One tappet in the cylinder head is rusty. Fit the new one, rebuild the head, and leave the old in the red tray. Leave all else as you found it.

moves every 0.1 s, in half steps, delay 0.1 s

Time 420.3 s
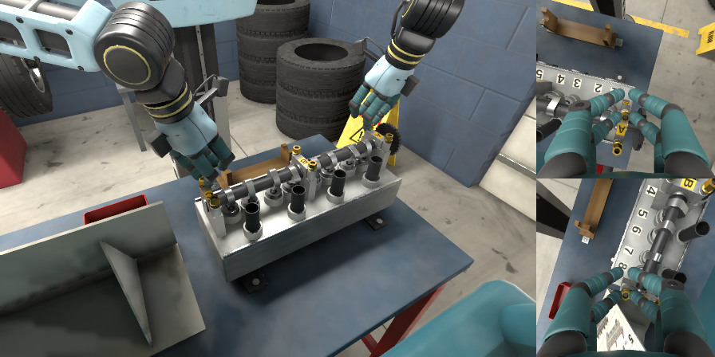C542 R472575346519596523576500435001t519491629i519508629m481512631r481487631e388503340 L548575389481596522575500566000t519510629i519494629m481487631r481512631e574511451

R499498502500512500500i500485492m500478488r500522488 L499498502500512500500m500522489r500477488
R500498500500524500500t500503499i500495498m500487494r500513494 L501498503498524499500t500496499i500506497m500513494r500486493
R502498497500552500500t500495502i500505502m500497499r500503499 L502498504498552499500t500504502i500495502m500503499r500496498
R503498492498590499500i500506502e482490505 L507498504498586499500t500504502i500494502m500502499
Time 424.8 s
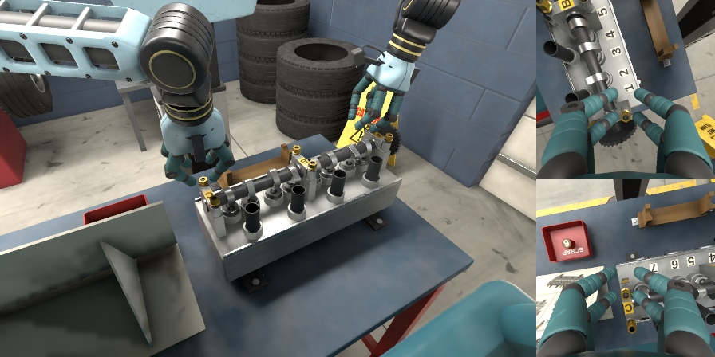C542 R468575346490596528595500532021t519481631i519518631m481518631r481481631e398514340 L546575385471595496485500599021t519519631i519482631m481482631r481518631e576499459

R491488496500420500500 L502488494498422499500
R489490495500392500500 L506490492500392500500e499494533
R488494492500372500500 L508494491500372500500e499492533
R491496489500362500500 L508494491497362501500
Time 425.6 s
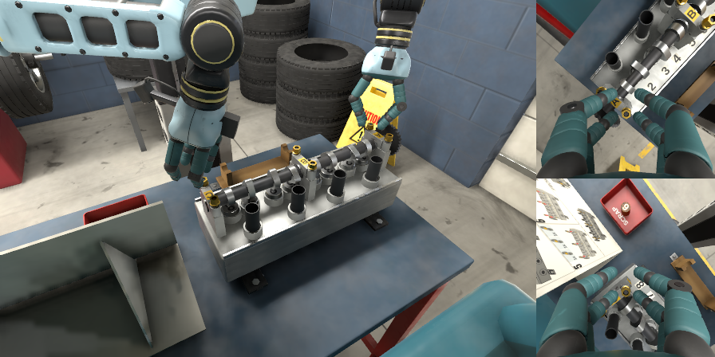C542 R466573343471596503509500600020t519482632i519518630m481518631r481481631e405510339 L550573382492595469404501526021t519519631i519481631m481482631r481518631e575499469

R503498488500360500500 L507494507472358495500e502506468
R506498487500360500500 L504494508473358489500e506506430
R509498490500358500500 L504494508480358487500e502502393
R511500491500358500500 L503496507487358487500e494504366
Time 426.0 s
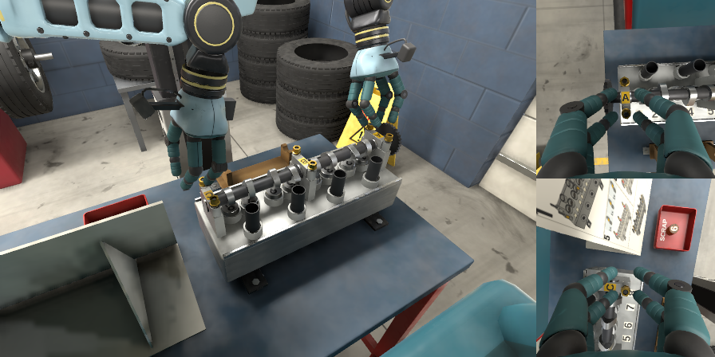C542 R467573340478596481435500576020t519482632i519518630m481518631r481481631e404507339 L552573383523590462414500449021t519519631i519481631m481482631r481518631e576500467

R513500495500358500500 L502496508492358490500t500499500
R513498499500360500500e450480503 L498496511497358493500
R512498503500360500500e445476504 L497496512499356497500
R513498506498358499500 L495496514502356501500
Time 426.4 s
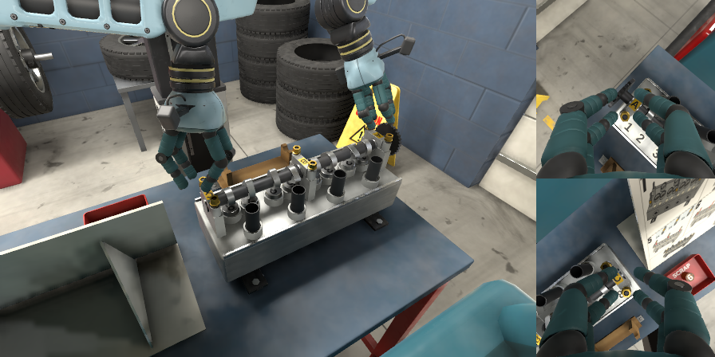C542 R470573338498596471400500506020t519482632i519518630m481518631r481481631e397504339 L554572385549586487476499403021t519518631i519481631m481482631r481519631e574501447

R512498511498358499500 L493498514499358509500
R511498512501358498500 L493500514494358516500e487520469
R510498514501358498500 L491502513488358518500
R506498516501358498500 L491502513482358517500
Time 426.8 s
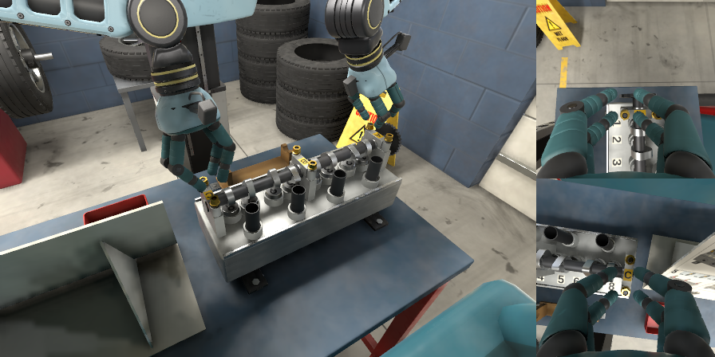C542 R472573339519596478426499432020t519482632i519518630m481518631r481481631e389501340 L553572387540588524553499415020t519518631i519481631m481482631r481519631e571506437

R503498517501360498500 L489502512477360513500
R502498516501360498500 L488502511476360510500
R499502516501360498500 L487502508481360504500
R496504517501360498500 L485506504487362501500
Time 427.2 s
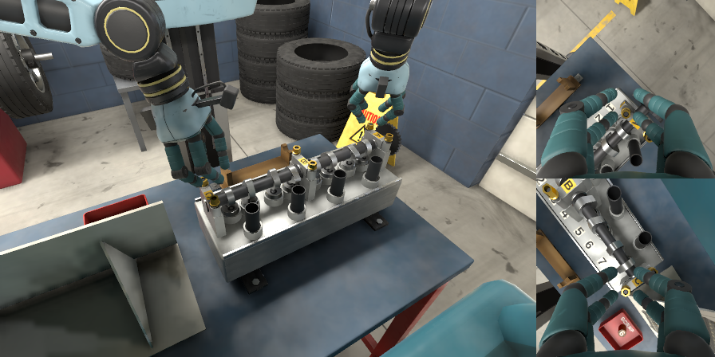C542 R473573342528596499497500400020t519482632i519518630m481518631r481481631e383501341 L551573389508594533598499479020t519518631i519481631m481482631r481519631e572508442

R494508516501372498500e526506493 L486510500494374501500e508502534
R494512513501392498500 L488512497497392501500e505504528
R494512508501422498500 L492510497500422500500e504502519
R496508507500452500500 L496508499500452500500
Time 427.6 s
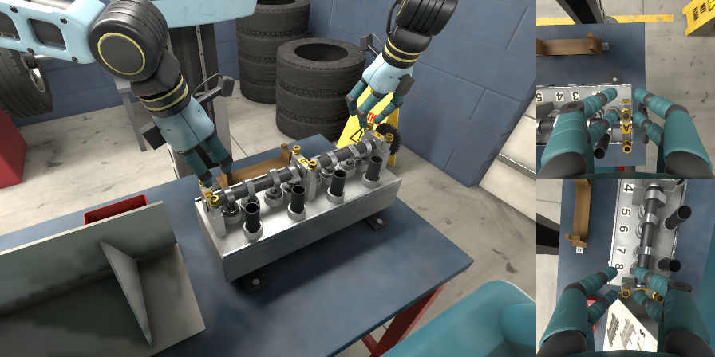C542 R473574345522596519564500423020t519482632i519518630m481518631r481481631e386502340 L548574389486596525587500550020t519518631i519481631m481482631r481519631e574509449

R495504504500476500500 L497502501500476500500
R496500502500490500500
hold
hold
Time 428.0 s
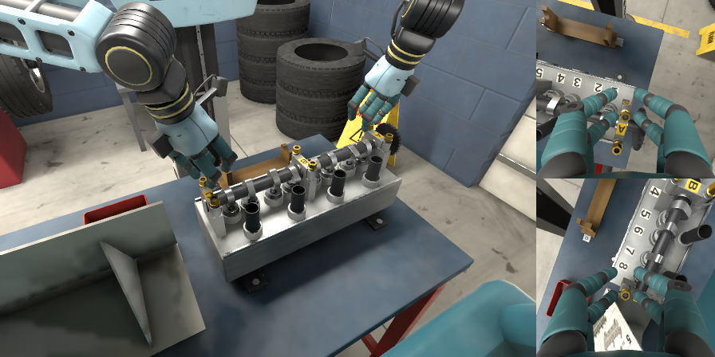C542 R472575346518596523579500439020t519482632i519518630m481518631r481481631e388503340 L547575389481596522574500567020t519518631i519481631m481482631r481519631e574509450

hold
Rt500506499i500497500m500496500r500504500 Lt500495500i500505500m500506500r500495500
R499500502500502500500
Rt500506500i500497501r500504501 Lt500495500i500505500r500495500
Rt500504500i500497500m500496500r500504500 Lt500496500i500505500m500505500r500495500
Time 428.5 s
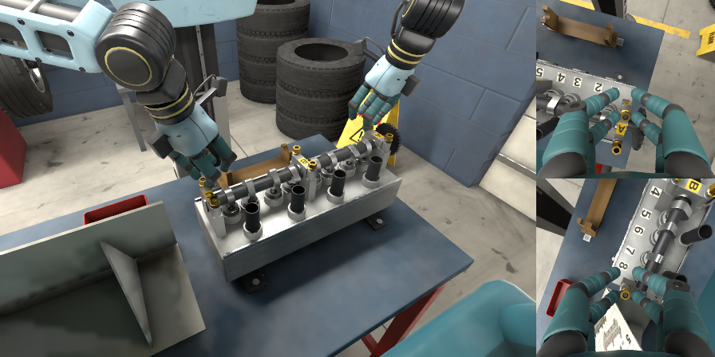C542 R472575346518596523579500439014t519486631i519516630m481516631r481484631e388503340 L548575389481596522574500567014t519514631i519484631m481485631r481516631e574509451

R499498502500502500500i500496500m500496500r500505500 Lt500499500i500502500m500503499r500498500
Ri500495500 L498500503500502500500t500495497i500508496m500510495r500491496
R499498502500504500500t500501500i500499500m500499500r500503499 L498500503500504500500t500490495i500515492m500518491r500483492
R499498502498508499500t500506498i500493497m500492497r500510496 L499500502500508500500t500488494i500519490m500522489r500479489
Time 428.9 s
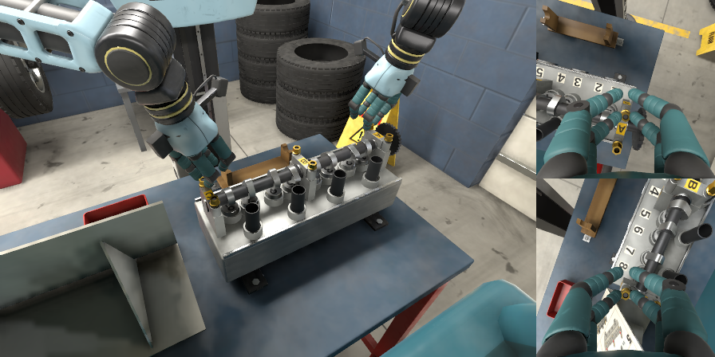C542 R472575346518596523578501438006t519490631i519512631m481513631r481487632e388503340 L547575389481596522574500567002t519509630i519491629m481488631r481513631e574509451

R500500500498518499500t500510495i500487493m500485493r500517492 L501498503500518500500t500491495i500515492m500522488r500478489
R501498498500534500500t500510495i500486493m500483492r500518491 L502498504500534500500t500497499i500505498m500514494r500487494
R503498495500568500500t500505497i500491496m500486493r500516493 L506498506500568500500t500504502i500495502m500504499r500497499
R506498492500602500500t500499501i500501501m500495498r500507498 L508498506500600500500t500505502i500494502
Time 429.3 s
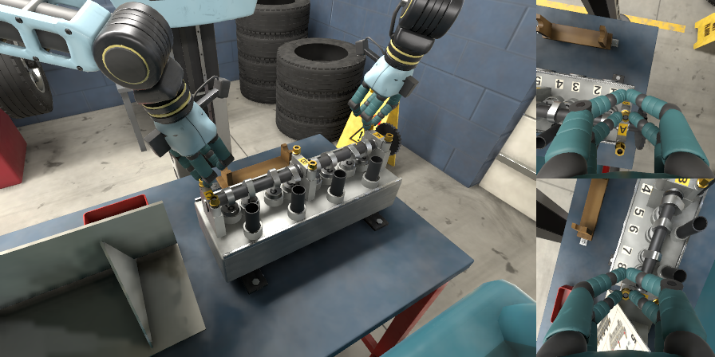C542 R472575345520596521572500431000t519495629i519507628m481512630r481488631e387503340 L548576389483596524580500560000t519506628i519495627m481488631r481512630e574509450

R505498489500626500500t500497501i500504501m500497499r500504498 L512498503506626502500r500497499
R502498487500636500500t500497501m500497499e491490503 L513498502512636501500t500496498i500505497m500513494r500488495
R500498486498638499500t500501500i500499500m500494498r500507497 L512498496519638496500t500489495i500515492m500521489r500480490
R497500486498640499500t500506498i500491497m500487495r500514494 L512496493523640491500t500488494i500518491m500523488r500477488
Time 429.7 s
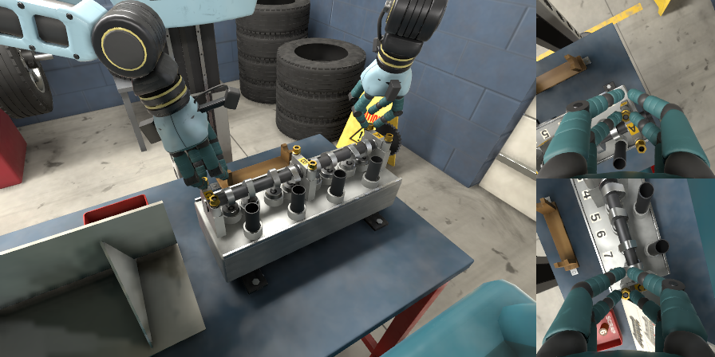C542 R474575343528596503509500400002t519492630i519510629m481513631r481487631e384502341 L550575390502595532600500492000t519508629i519493628m481488631r481513631e573509444

R495498487498640499500t500511494i500484492m500480490r500522489 L508496491523640487500t500494497i500510495m500519490r500481491e485482451
R492498487499640497500t500509495i500485492 L505496489521640483500t500501500i500500501m500509496r500491496
R490498491499640497500t500503498i500495497m500489495r500513494e544506491 L502496489515640481500t500505502i500493503m500503499r500497499
R487498491498642499500t500496501i500504501m500498499r500504498 L501496488510640482500t500505502
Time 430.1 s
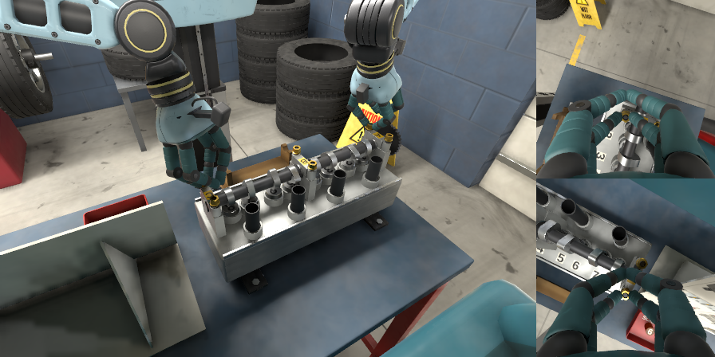C542 R473575340522596482436500423000t519495628i519506628m481511630r481488631e386502340 L553575388535589529565500424000t519508628i519494627m481488631r481512630e571507437

R484498494498642499500i500505501 L499498490506640487500r500497499
R485498497499642502500t500497501 L498498492503640492500t500496498i500506497m500513494r500489495
R484498502499640502500t500504499i500494498m500489496r500513495 L497498493499640497500t500489495i500516492m500522490r500480491
R483500503499640502500t500510495i500485493m500481491r500521490 L496498492500640500500t500488494i500518491m500524488r500478489
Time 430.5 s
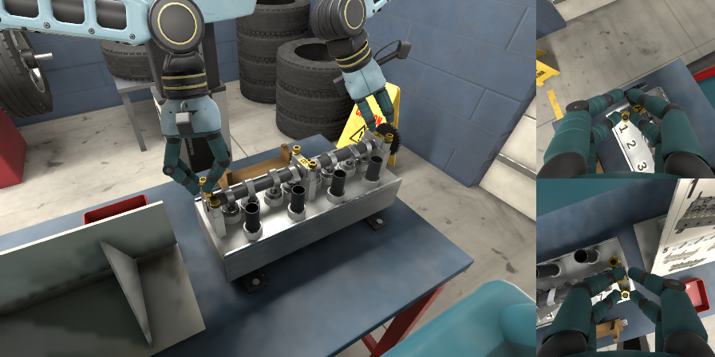C542 R470575338502596472400500492003t519492629i519511629m481513630r481487631e394504339 L554575385551586495491500400001t519509629i519492628m481488631r481512630e572504441

R484500506497640501500t500512494i500482491m500478489r500524488e549518499 L493500493504640505500i500513493
R484500509497640501500t500507496i500489494m500482491r500520490e543516500 L493500493510640509500t500498499i500504498m500515493r500487494
R487500513499640502500t500500501i500499499m500492496r500510496 L490500493515640513500t500505502i500494502m500505498r500497499
R488498514500640500500t500496502i500505502m500497499r500503499e525516502 L490500493520640513500t500505502i500493503m500504499r500498499e497486580
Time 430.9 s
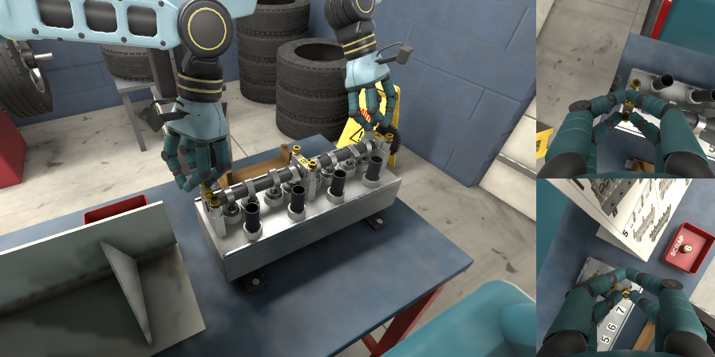C542 R467575339483596476418500558000t519495628i519506628m481512630r481488630e402507339 L553575383535588467429501429000t519507628i519495627m481488630r481512630e576501460

R492498516500640500500t500496502i500505502m500497499e519524503 L487500494522640510500t500504502r500497499e499484540
R493498517500640500500r500504499e509524504 L484500494523640506500t500496499i500505498m500512495r500488495
R498500518500640500500t500504498i500494497m500488495r500512495e502526504 L483500496519640501500t500489495i500515492m500521490r500479490
R499500516500640500500t500511494i500484492m500479490r500521490e491522503 L483498500516640498500t500488494i500518491m500523488r500477489
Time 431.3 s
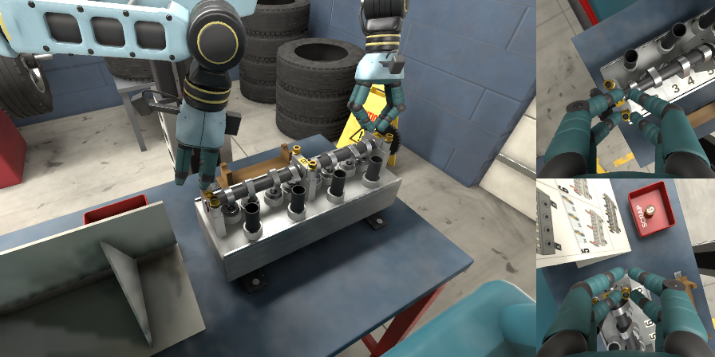C542 R466575342471596498494500600003t519491630i519511629m481513631r481487631e406511339 L550576382498594466401501511000t519509629i519492628m481488631r481513630e575499469

R503500517500640500500t500512494i500482491m500477489r500523488e482516502 L484498506508640498500i500513493
R506500516500640500500t500507497i500489495m500481492r500519491e472514503 L486496510504640501500t500498499i500504498m500514493r500487494
R508500513500640500500t500499500i500499500m500492497r500510496e466516504 L487496513502642501500t500505502i500494502m500505498r500497499
R509500511500632500500t500496502i500506502m500498499r500504499 L488496514500634500500t500506502i500493503m500504499r500497499
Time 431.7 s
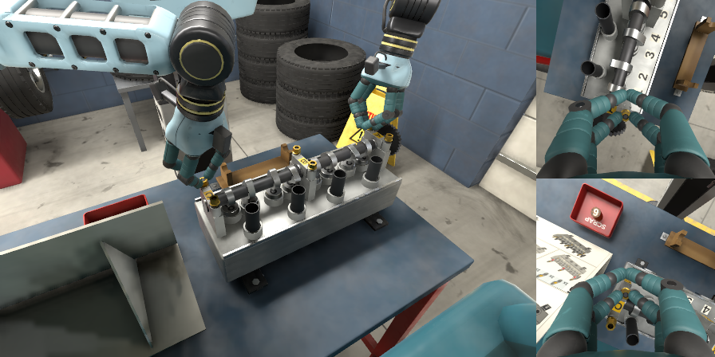C542 R467575345478596519567500575000t519495628i519506627m481512630r481488631e403514339 L547576383477596482437500578000t519507628i519495627m481488631r481512630e576497465

R507500507502596501500 L492498512499598502500r500497499
Lt500496499i500505498m500513495r500488495
Rt500504497i500494497m500489495r500513494 L497498505500522500500t500489495i500515492m500521489r500480490
Rt500511494i500484492m500480490r500521489 Lt500487495i500518491m500524488r500478489
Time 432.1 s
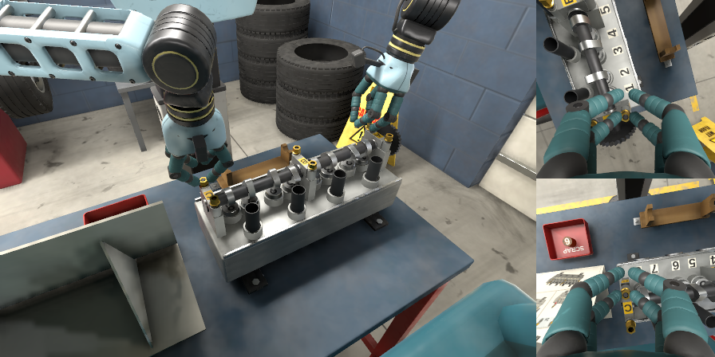C542 R468575346490596528594501533004t519491630i519511629m481513630r481487631e398516340 L546576385471595495484500599001t519509629i519492628m481488631r481512630e576497459

Rt500512494i500482491m500478489r500524488 Lt500492496i500513493m500523488
Rt500507497i500489495m500482491r500519490 Lt500498499i500504498m500515493r500487494
Rt500500501i500499500m500492497r500510496 L497498501t500505502i500494503m500505498r500497499
Rt500498501i500501501m500493498r500508497 Lt500506502i500493503m500504498r500498499
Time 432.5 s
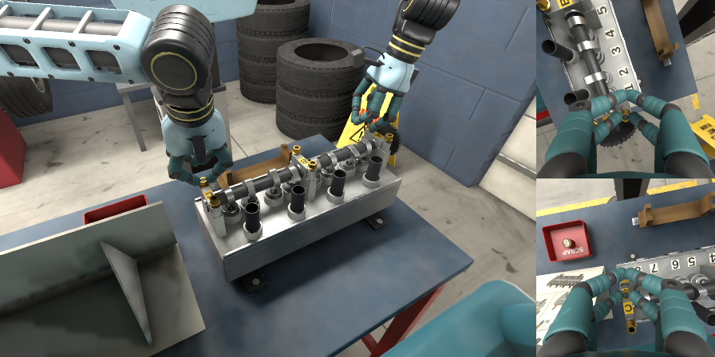C542 R468575346490596528595500532000t519495628i519506627m481512630r481488631e398516340 L546576385471596496486500599000t519507628i519495627m481488631r481512630e576497459

Rt500493502i500506502m500498500r500503499 Lt500508502i500490503m500500499r500501500
Rt500488502i500511503m500504501r500496500 L497498501500498500500t500508502i500489503m500496500r500504501
Rt500488502i500512503m500506501r500494500 Lt500507502i500491502m500495501r500505501
R496498502500498500500i500508502m500506500r500494500 L499496502500496500500t500504501m500495500
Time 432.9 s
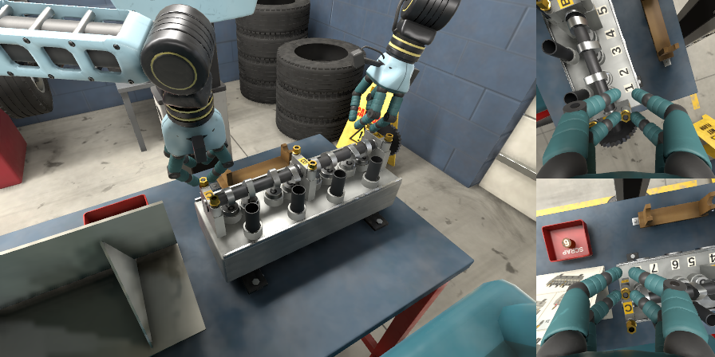C542 R468575346490596528595500532012t519486630i519514630m481514631r481486631e398516340 L546576385471596496485500599015t519516631i519485630m481485631r481515631e576497458

R496494502500494500500m500504500r500496500 L499494502500494500500m500497500
R496490502498484499500t500499500r500499500 L500490500500484500500i500499500r500501500
R496488499498466499500 L498488499500468500500
R492486497500438500500t500501500 L501488496500438500500t500499500i500501500
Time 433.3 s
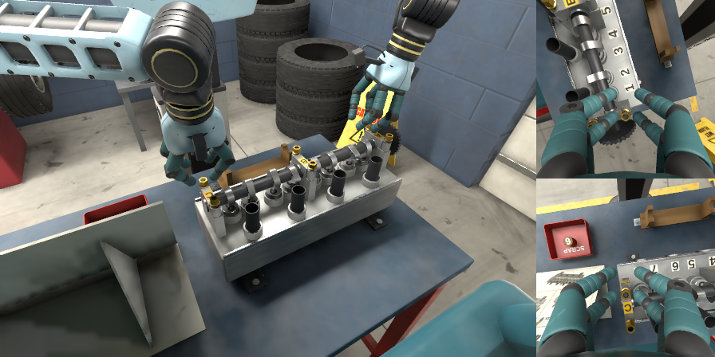C542 R468575346489596527594500535022t519481631i519519631m481519631r481481631e398516340 L546575385471596495482500598022t519519631i519481631m481482631r481518631e576497459

R489488495500406500500i500499500 L503488492500406500500
R488492492500380500500m500499500 L507492490500380500500
R490496491500366500500 L508494491498366499500e499496531
R492496487500360500500 L510496492493360503500e499498533
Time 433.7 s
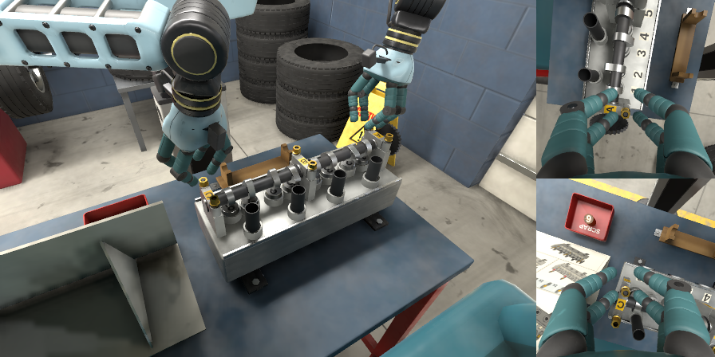C542 R467573345478596518562500578021t519481631i519518631m481519631r481482631e402514340 L547573383478596481434499575020t519518631i519482631m481482631r481518631e576497464

R493498486499358502500 L512496496485358504500e498504535
R496498485499358502500 L512494501478358504500e499510533
R500500486499358502500 L511494505473358501500e498512513
R502498487500360500500 L507494507472358495500e504508483
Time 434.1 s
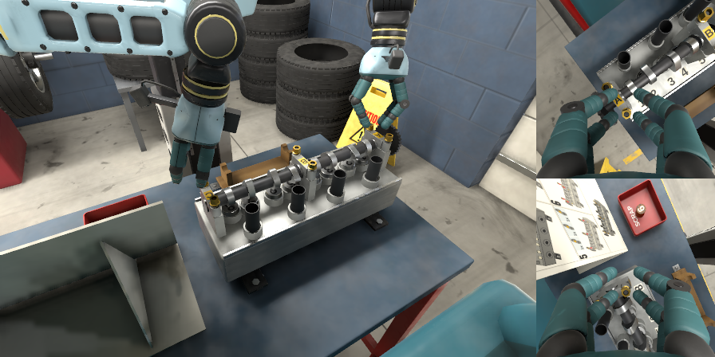C542 R466573342471596496487500599020t519482631i519518631m481518631r481482631e405511339 L550573382499594465400501505020t519518631i519482631m481482631r481518631e575498470

R504498486500360500500 L506496509472358491500e504508445
R508498488500360500500 L504494508476358489500e502500405
R511500491500358500500 L503496507483358489500
R512498493500358500500 L502496508491358489500
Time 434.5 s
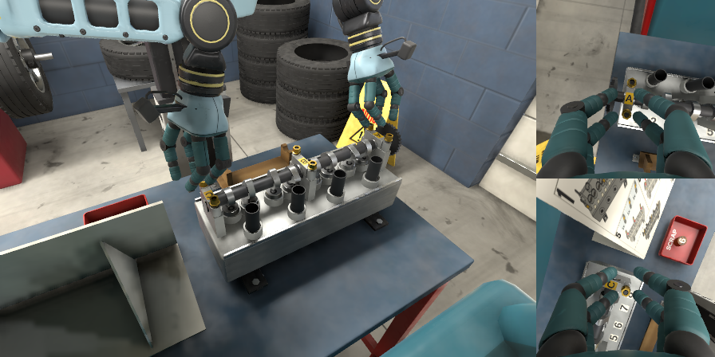C542 R467573339483596477420500560020t519482631i519518631m481518631r481482631e403508339 L553573384532588465427500432020t519518631i519482631m481482631r481518631e576499464

R514500497500358500500 L499498509497358493500
R513498502500358500500e445482504 L498496511501358496500
R513498506498358499500e441480506 L494496513501356498500
R512498508499358497500e441480509 L493498514499356504500
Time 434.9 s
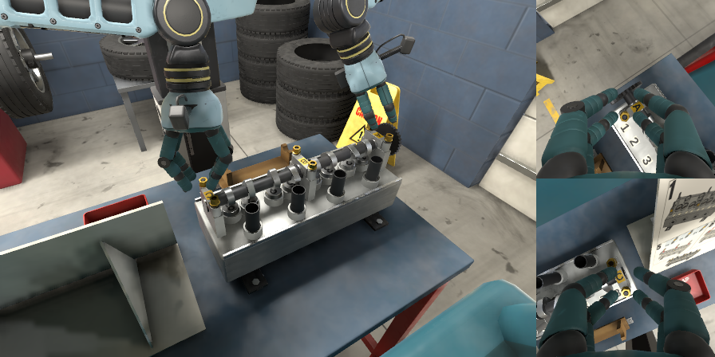C542 R470573338504596472401499484020t519482631i519518631m481518631r481482631e396505339 L554572385550586498497499400020t519518631i519482631m481482631r481518631e573501444

R512498511501360498500 L493500514497358512500e485518461
R511498512501360498500 L493500514490360518500
R509498516501360498500 L491500513483360518500
R506498516501358498500 L491500513478358514500
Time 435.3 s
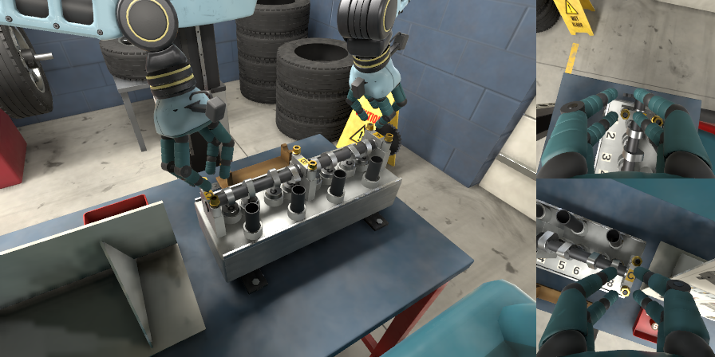C542 R473573340523596483442500418020t519482631i519518631m481518631r481482631e387502340 L553573388532590531570499429020t519518631i519482631m481482631r481518631e570504436

R503498517501358498500 L488502511476358510500
R500498517501358498500 L486504510478358507500
R498502518501358498500 L485504504483360503500
R494506516501366498500e526506493 L486508500492368502500
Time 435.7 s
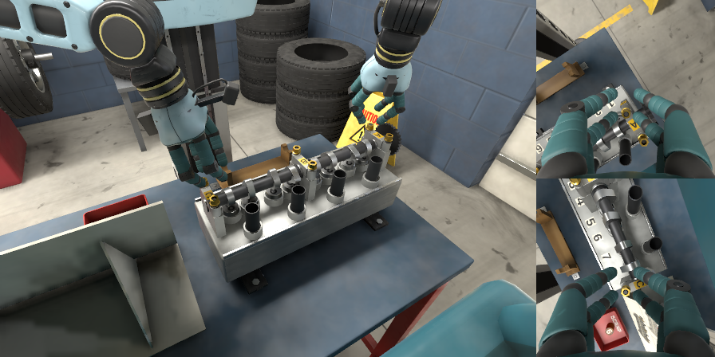C542 R473573343528596505518500402020t519482631i519518631m481518631r481482631e383502341 L550573390500595531600499501020t519518631i519482631m481482631r481518631e573507443

R493512514501382498500e529508493 L487512498497382501500
R493512510501408498500e526504493 L489512498500408500500
R494510508501438498500 L494510498500438500500
R495504504500464500500 L496504499500464500500
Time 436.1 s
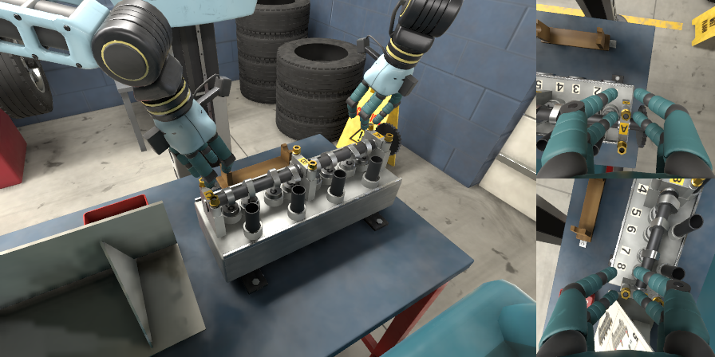C542 R472575345520596522573500432020t519482631i519518631m481518631r481482631e387503340 L548575389482596524580500560020t519518631i519482631m481482631r481518631e574508449

hold
hold
hold
hold
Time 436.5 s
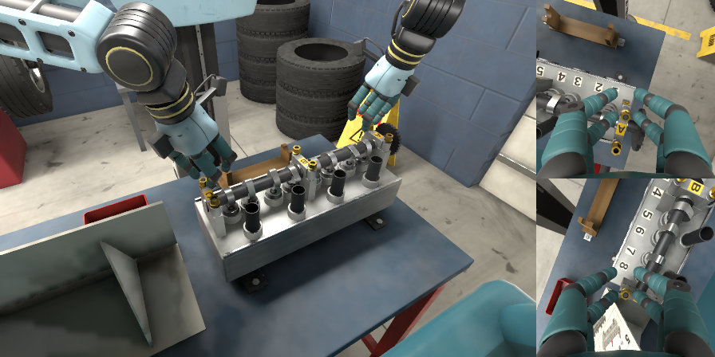C542 R472575346517596524580500440020t519482631i519518631m481518631r481482631e388503340 L547575389480595522573500569020t519518631i519482631m481482631r481518631e574508450

Rt500505500i500495500m500495500r500504500 Lt500494500i500505500m500504500r500494500
hold
Rt500505500i500495500r500504500 Lt500494500i500505500m500504500r500494500
R499500502500502500500t500505500i500495500m500495500r500504500 Lt500496500i500505500m500504500r500495500
Rr500504500 Lm500504500r500499499
